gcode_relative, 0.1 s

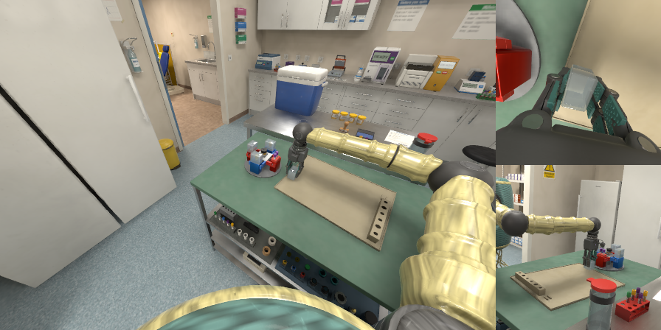R 731 -390 58, 0 -1 -100, -74 -67 1, 39. Base. Head -12 40. Camera 134 -18 649, 75 -15 -64, -20 -98 0

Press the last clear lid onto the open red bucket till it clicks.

G91 G1 X0.6 Y0.8 Z17.1 A0.0 B0.0 C0.0 S23.7
